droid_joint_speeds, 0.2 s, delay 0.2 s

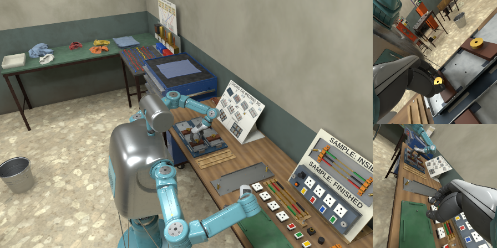R joints 102 106 -76 105 137 -73 -57, 392 -437 191, 15 21 -97, 55 79 26, 22, tips 15 29 124, 22 65 125, 4 65 125. L joints 108 33 -102 87 123 -106 -131, 452 199 63, -1 -1 -100, 99 -10 -1, 16, tips 21 -31 124, 23 -65 125, 4 -59 124. Torso joints 202. Base. Camera -128 -1109 1198, 30 76 -57, 92 -39 -4

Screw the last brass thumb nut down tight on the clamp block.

[0.00, 0.00, 0.00, -0.01, 0.00, 0.00, 0.00, 0.77, 0.000, 0.000, 0.000, 0.000, 0.000, 0.000, 0.000, 0.000, 0.000, 0.04, 0.07, 0.04, 0.00, 0.10, 0.00, 0.18, 0.81, 0.015, 0.033, 0.008, 0.005, -0.029, 0.006, -0.002, -0.010, 0.003, 0.000, 0.000, 0.000, 0.00]
